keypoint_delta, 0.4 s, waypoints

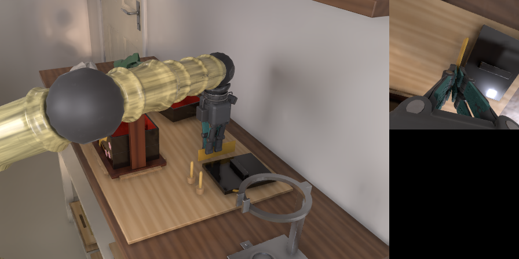R 72 594 966, 0 100 0, 48 0 -88, 3. Base. Camera 1517, 2 49 87, 100 -4 0

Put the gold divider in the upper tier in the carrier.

R391388517501501495497501503
